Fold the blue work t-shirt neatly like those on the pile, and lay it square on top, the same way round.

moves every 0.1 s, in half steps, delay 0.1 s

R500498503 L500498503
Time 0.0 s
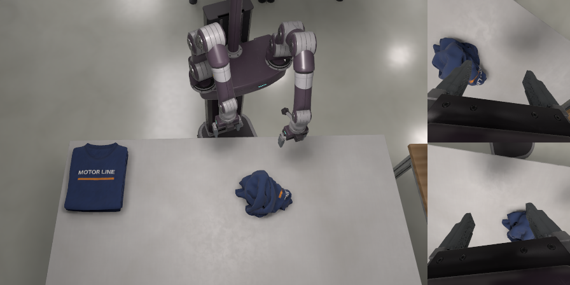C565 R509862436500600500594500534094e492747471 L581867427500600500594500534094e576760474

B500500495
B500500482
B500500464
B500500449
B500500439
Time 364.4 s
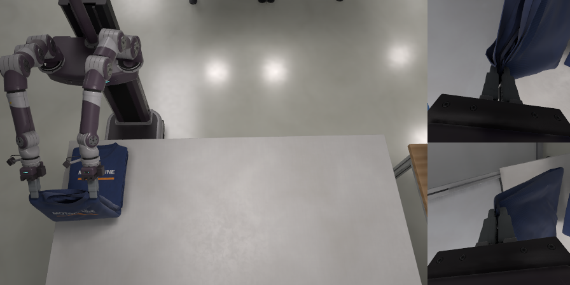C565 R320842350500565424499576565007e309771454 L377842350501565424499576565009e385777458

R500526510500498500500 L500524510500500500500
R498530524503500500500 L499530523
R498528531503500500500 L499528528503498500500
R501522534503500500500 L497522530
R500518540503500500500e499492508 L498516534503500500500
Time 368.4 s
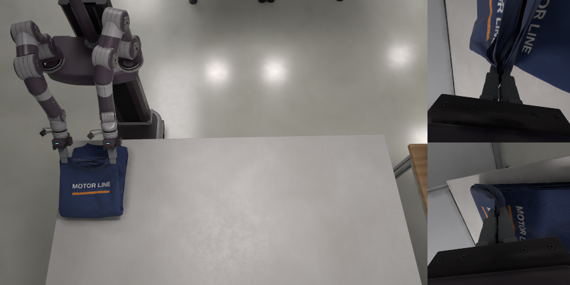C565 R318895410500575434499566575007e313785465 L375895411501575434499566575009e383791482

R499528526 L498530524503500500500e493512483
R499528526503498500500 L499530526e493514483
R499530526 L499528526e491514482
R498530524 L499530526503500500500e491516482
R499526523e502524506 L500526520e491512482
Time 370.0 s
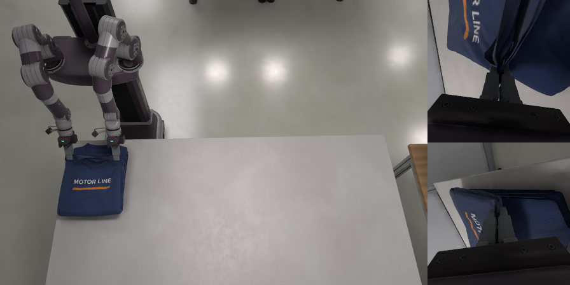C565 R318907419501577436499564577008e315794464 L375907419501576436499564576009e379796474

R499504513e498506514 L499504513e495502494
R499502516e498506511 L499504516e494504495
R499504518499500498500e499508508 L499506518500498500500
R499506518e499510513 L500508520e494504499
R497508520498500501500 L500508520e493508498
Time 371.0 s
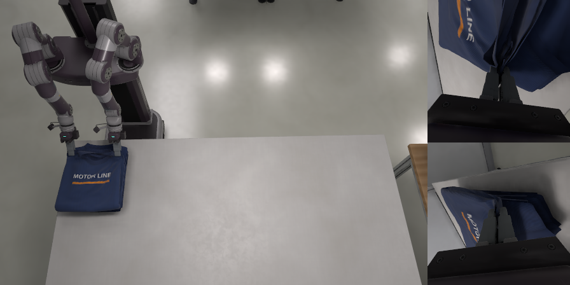C565 R317911427502575434499566575008e315798468 L374911428501576435499565576009e376799473

R498508521498500501500 L498506521498500501500
R498506521 L500508520498500501500
R500506520 L500508520
R500506517500500500500 L500506517e489508496
R499506516 L501504514500500500500e490506490
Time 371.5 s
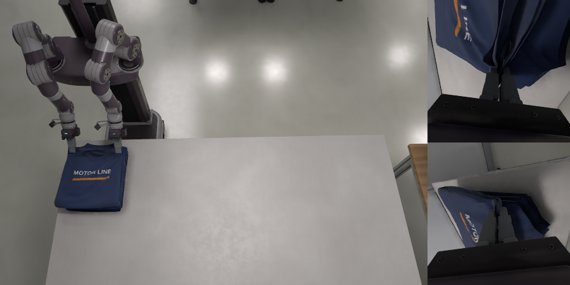C565 R317912431501574433499567574008e316800471 L374913432501575434498566575010e375800474

R498504511 L500502510500500500500e492506493
R500502507500500500500 L499500506e494504499
L499500506e498502501
Le498502501
hold
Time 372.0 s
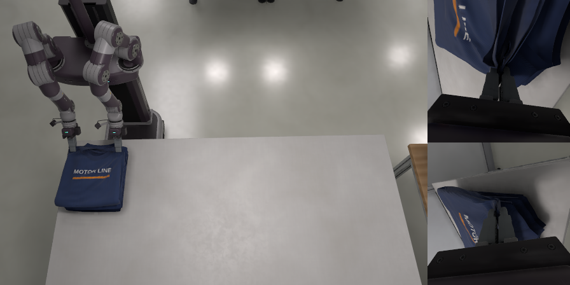C565 R317913432501574433499567574008e316802471 L374913434501575433498567575010e373801472

hold
R501498504503500500507 L502496503503500500510
R499496506506500501515 L501494504503500500514
R499494506507500500500 L501492504504500499500
R501490502506500498507 L500490503504500499507
R501492502504500499500 L501490502506500501500
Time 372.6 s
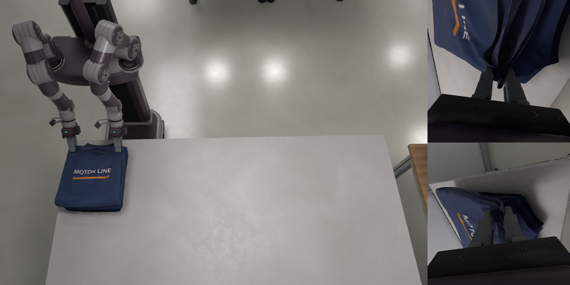C565 R317912433502577436499564576030e316799471 L374912434501576435499565576031e374799473

R500492503506500501500 L500492503
R501492504506500501500 L500492503503500500500
R501492504506500501500 L500492503504500499500
hold
hold
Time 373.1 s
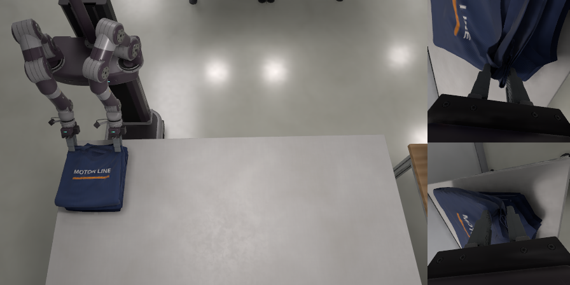C565 R317911433501579439499561579030e315797471 L374911434501579438499562579031e374797473

R500500503 L501500504501500502500
R500500507503500500500 L500500507503500500500
R499500513507500500500 L499502513507500500500
R500502517510500500500 L500502517510500500500
R499504523514500499500 L499504523513500501500
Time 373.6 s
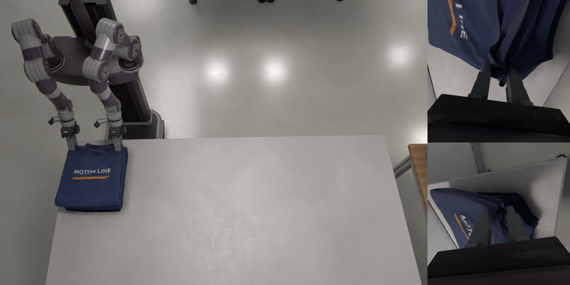C565 R317911435501582443498557582030e315795471 L374911437501582442499558582031e374795473

R500504530517500500500 L500504527517500500500
R500502530517500500500e496486508 L498504531518500501500
R501500532516500501500e495486514 L498502531517500500500
R499500533514500499500 L499500533514500499500
R499498533513500501500 L498498531511500502500
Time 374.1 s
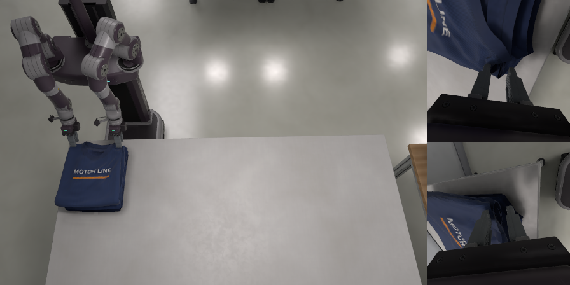C565 R317912443501589455498545589030e315792473 L374912444501589455499545589031e374792473

R498496531510500500500 L500496530511500502500
R500494530510500500500 L500496530510500500500
R499494526510500500500 L499494526509500498500
R499492518507500500500 L500492520507500500500
R499486516504500499500 L499486516506500501500
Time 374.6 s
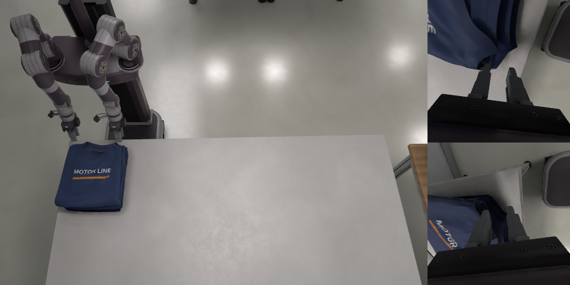C565 R317911450501593463498537593030e314789475 L374911451501593462498538593031e374789474

R501482514503500500500 L499482513
R501476512503500500500 L500476510503500500500
R500472510503500500500 L500472510
R499470506503500500500 L500470507503500500500
R501470504503500500500 L500470507
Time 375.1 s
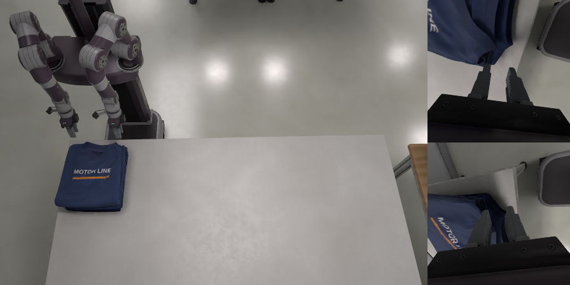C565 R316906452501594465498535594030e314784477 L373906453500593464498536593031e375784477

R500472503 L501472504
R501474502 L501474502
R500476500 L500476500
R500476500497500500500 L499474498
R500474497 L500474497497500500500
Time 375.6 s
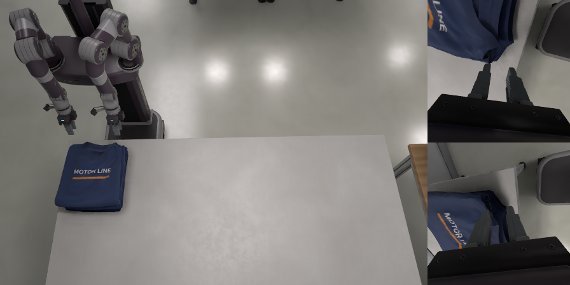C565 R316898452501594465498535594030e313776481 L373898453500594465498535594031e376775480

R500474497 L502474499
R500474497 L500474497
R501474494498500501500 L499476496499500498500
R501474494 L500474493
R500476493497500500500 L501476494497500500500
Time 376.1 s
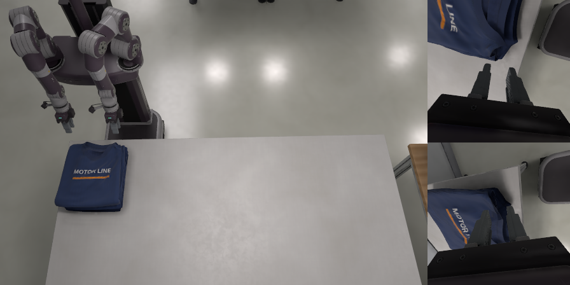C565 R317891451501593464498536593030e312770484 L373891452501593464498536593031e377769483

R500480493 L501478494
R501482494 L501482494
R500488497 L500488497
R500492497 L500492497
hold
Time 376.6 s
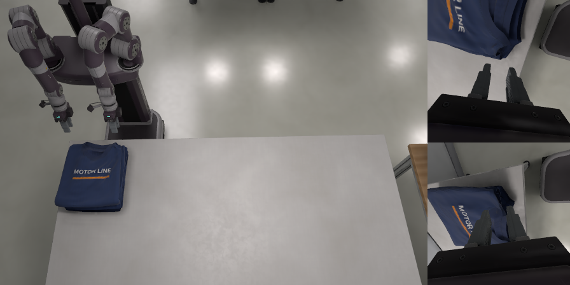C565 R317888449501593463498537593030e311767485 L374887451501593463498537593031e378766485

hold
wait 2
R500496497498498501500 L500498497498498501500
R502494489500494503503 L500494490500494503503
R502492479498490504500 L500490480501488504500
R503488468499484506500 L500488470499484506504
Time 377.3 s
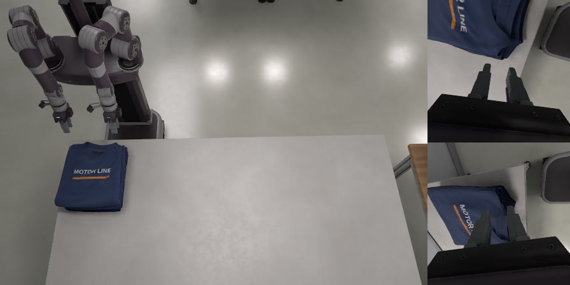C565 R317887448501593463495537593033e311766484 L374887449501593463495537593034e379766484

R504484455499478508500 L501484454497478510500
R505482446498472511506e499492481 L500482446498474511503
R506482444498470511500e499494476 L500482443498472511500e503496488
R506482441497470510503 L500482443497470512503
R506484441496472511500 L498484444497470512500
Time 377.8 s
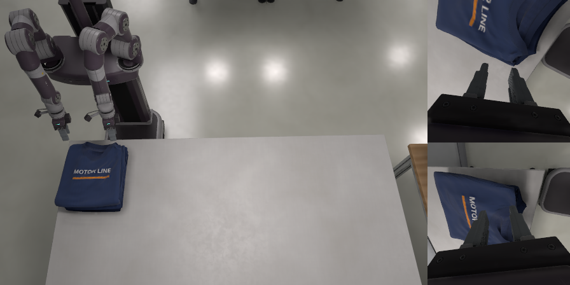C565 R318883435501593462471536589042e310764477 L373883436501592462471537588042e381765481

R506486444497472512503 L498486444498470511504
R507488445497470512500 L498488444498472511500
R507490442498470511503 L497490445497472512503
R507492445496472511500 L498492447497472512500
R507492445496472511503 L498492447497472512503
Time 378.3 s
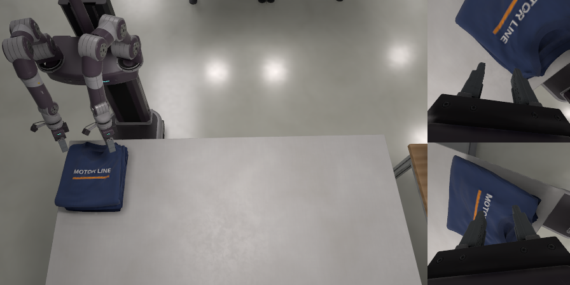C565 R319880420501592461447533578048e312764469 L373880422500592461447533578049e380765473

R507492445496470511500 L495494446497470512500
R507496445498470511503 L495494446497470512503
R508496444497472512500 L495498446497472512500
R508498444494472512503 L494500445494472512500
R510498443492470513500 L494500445494472512500
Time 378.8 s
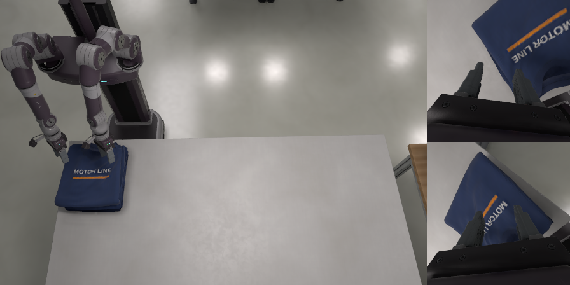C565 R321880406501591460426527561054e313765460 L372880407501591460425527560055e379766463

R508500444492472513503 L494500448495474514505
R508502444493472515500 L494504448493472515500
R510504443493472515500 L492506446493472515503
R510508443495472514500 L492508446495472514500
R508510444495472514505 L492510446495472514503
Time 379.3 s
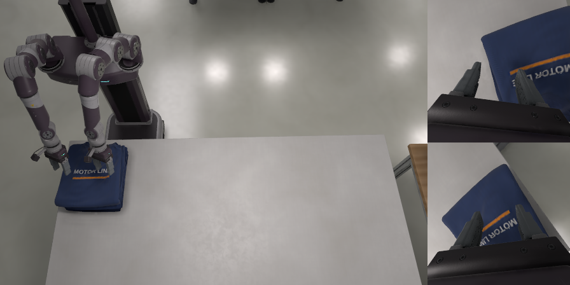C565 R323882390500589455408518536060e314774453 L370882391500589455408518535063e378773454

R507510445495472514500 L492512449495474514500
R507510445495472514503 L491514447495474514500
R508514444493472515500 L491516447495472514500
R508516447495472514500 L490516450495472514504
R507514455496476511500 L494516458494478512500
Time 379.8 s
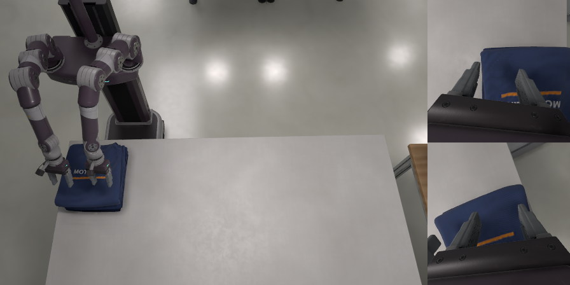C565 R325886376500587452401506511068e314784447 L368886377501588453401506510070e377784449

R505510466494480509500 L492512466494482509500
R503506478496486508500 L496508478496488505500
R502502486498492504503 L497502490498494504500
L499500498
L500498500498498501500
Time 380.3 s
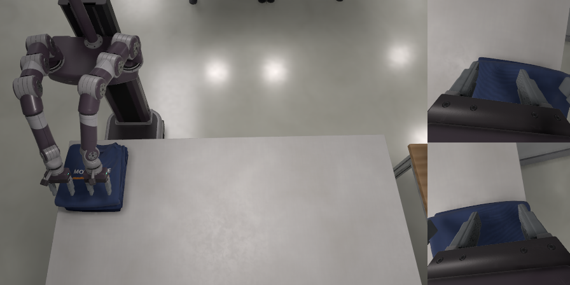C565 R326889369501587450400500497071e315789445 L366889370501587451400500498070e377790447

hold
hold
hold
hold
R500504503 L500504503
R500510500 L500510500
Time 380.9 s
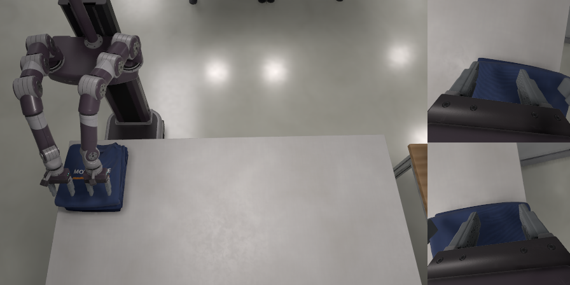C565 R326889368502587450400500497071e314790445 L366889369501587450400500497070e377790446

R500522497 L500520497
R499530496498500501500 L501530494
R500538493 L500538493499502498500
R498544491 L501542492
R498546491 L500544490
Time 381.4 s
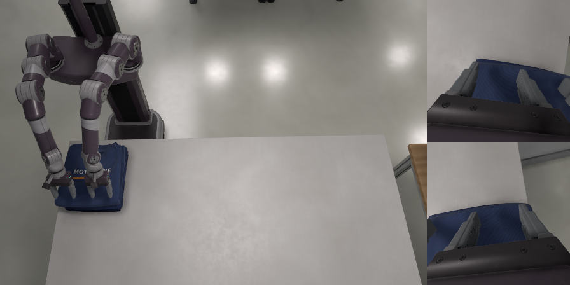C565 R326896366501586450400500497071e315796443 L366896368501587450400500497070e376796444

R498542491 L500542490
R499526496 L499524496
L500506500
hold
hold
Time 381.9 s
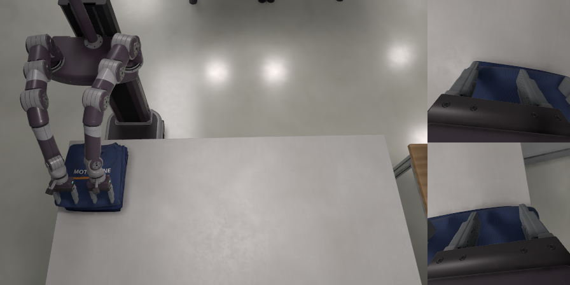C565 R326904364501586450400500497071e315805441 L366904365501587450400500498070e376805443

hold
hold
R502500506 L501498504
hold
hold
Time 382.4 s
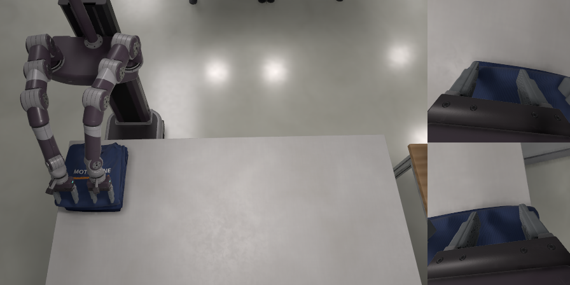C565 R326905364501586450400500497071e315805441 L366904365501587450400500498070e376805443

hold
R501500504 L500500503
R501506504 L500506503
R501510504 L501510504
R500510503 L501510504
R500508503 L501510504
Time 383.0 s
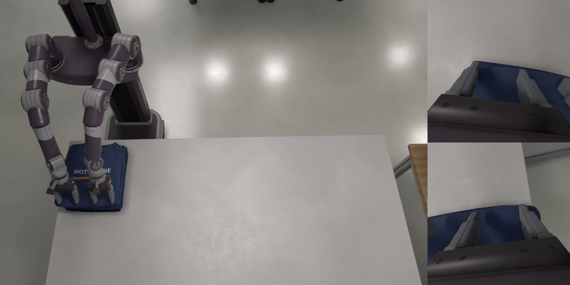C565 R326906364501586450400500497071e315806441 L366906365501587450400500498070e376806442

R501508504 L501510504
R499510506 L501510504
R499510506 L500508503
R501510504 L498510504
R501508504 L499510506
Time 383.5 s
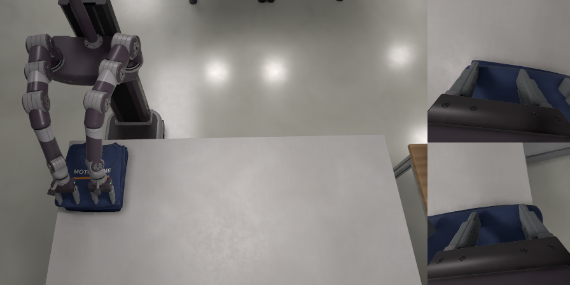C565 R326909364501586450400500497071e315810440 L366909365501587450400500498070e376810442

R501508504 L501510504
R501510504500500500497 L501508504
R501512504 L501510504
R498510504 L501510504
R498508504 L501510504
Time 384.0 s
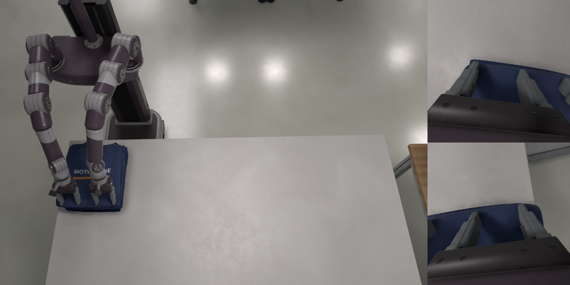C565 R326912364501587450400500497068e315812440 L366912365501587450400500498070e376812442

R499510506 L501510504
R501512504 L500510503
R499516506500500500503 L500512503
R500498503 L500498503
R498496504
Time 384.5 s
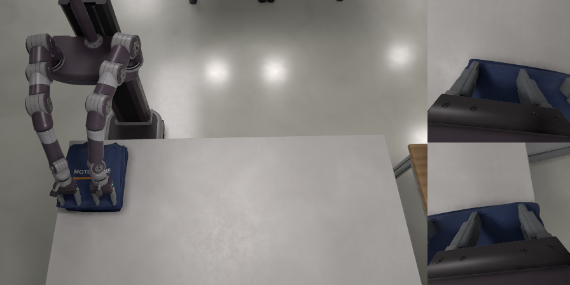C565 R326913364501586449400499497070e315814440 L367914365502586450400501498070e376815442

R498502504
hold
hold
hold
R499498506 L499496506
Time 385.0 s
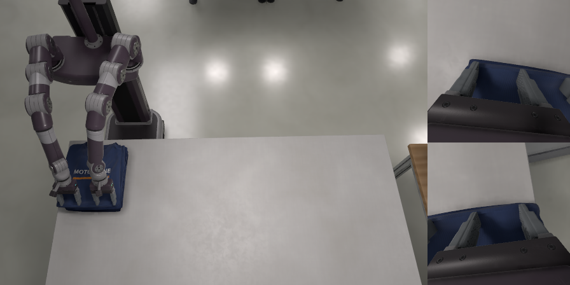C565 R326913364501586450400499497071e315813440 L367914365502587450400501498070e376814442

R499492506 L499490506
R499484508 L499482506
R499476508 L499472506
R500468510502500499497 L500466510
R499466516 L499462516501498502500
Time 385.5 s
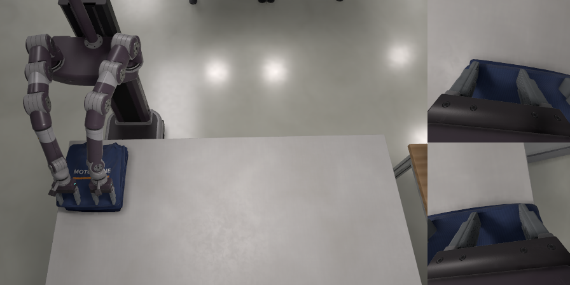C565 R326910364501587450400500497070e315809440 L366910365501586450400500498070e376809442

R498464524502500499500 L499464526
R499466533503500500500 L499466533503500500500
R501472542506500501500 L498472541504500499500
R501480549506500501500 L499480546504500499500
R500490550506500501503 L500488547506500501500
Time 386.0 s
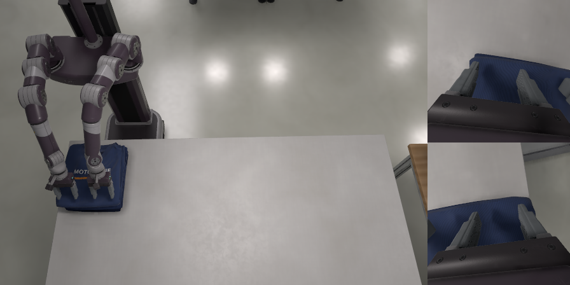C565 R326902370502588452400500497068e315799442 L366902371501587452400500497070e376799444

R500498550507500500500 L498496548507500500500
R500502550507500500500 L498502548507500500500
R498504551507500500500 L498506548507500500500
R499504546506500501500 L500504544507500500500
R498504538506500501500 L500504537506500501500
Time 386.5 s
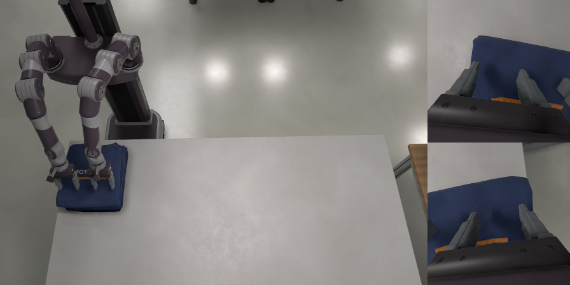C565 R325901381502590457400500497071e315792445 L366901382501590456400500497070e375792447

R499504528 L500504527
R500504520503500500500 L500502517
hold
L500500507502500499500
hold
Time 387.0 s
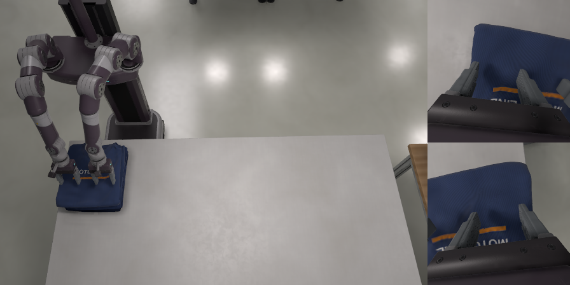C565 R325902386501591459400500497071e315791446 L366902387501591459400500497070e375791448

hold
R500500507 L500502507
R500502510502500499500 L500504510503500500500
R501508514504500499500 L499508516506500501500
R500512520507500500500 L501514522506500501500
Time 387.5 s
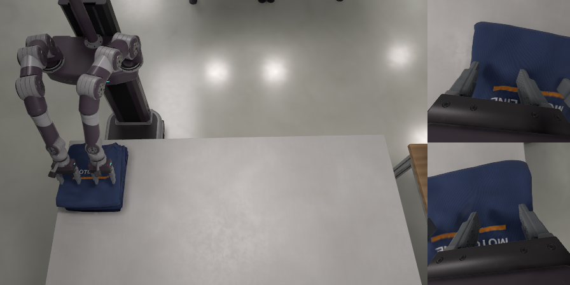C565 R325902387501592460400500497071e315791446 L366902388501592460400500497070e374791448

R501514522508500501500 L502518523507500500500
R502514523507500500500 L499516523508500501500
L500510517
hold
hold
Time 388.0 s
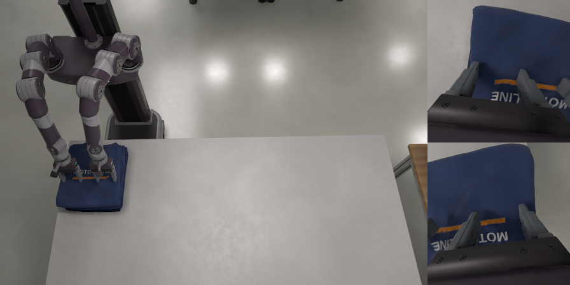C565 R326906391502594466400501497071e316792445 L366906392500594466400499497070e374792447

R499500506
hold
R499500506
R499504506 L500502503
R501508504 L500508503
R501510504 L501510504
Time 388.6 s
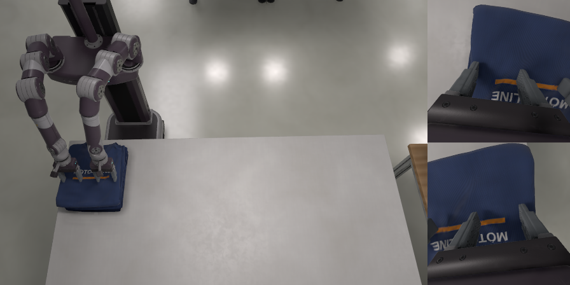C565 R326906391502594466400501497071e316792445 L366906392500594466400499497070e374792446

R501510504 L501510504
R499510506 L501510504
R500510503 L501510504
R500510503 L500510503
R501510504 L501512504
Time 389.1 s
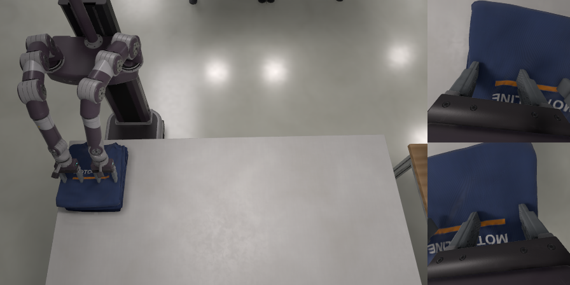C565 R326910391502594466400501497071e316796444 L366910392500594466400499497070e374796446

R501510504500500500497 L501510504
R500510503500500500496 L500508503
R499512506 L501510504
R500510503500500500503 L501510504
R500510503 L500510503
